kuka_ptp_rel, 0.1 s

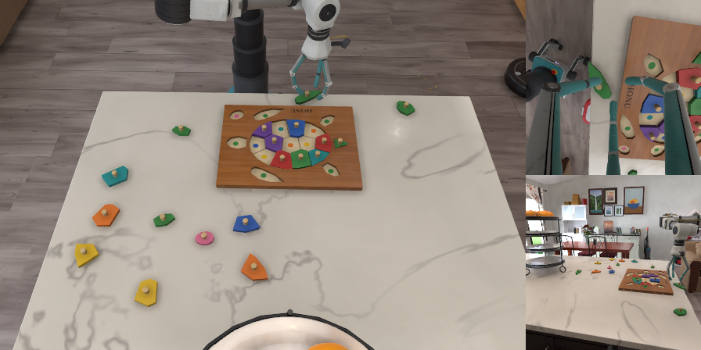R joints 82 84 -92 130 82 -83 137, 409 -405 60, 1 -1 -100, -1 -100 1, 50, tips 0 -32 200, 27 16 200, -27 16 200. Torso joints 438. Base. Camera 696 -1412 1013, -25 55 -80, 91 41 0

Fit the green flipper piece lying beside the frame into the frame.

PTP_REL {A1 -0.52, A2 0.10, A3 -0.23, A4 0.47, A5 -0.62, A6 0.44, A7 0.45}
GRIP(50.0)
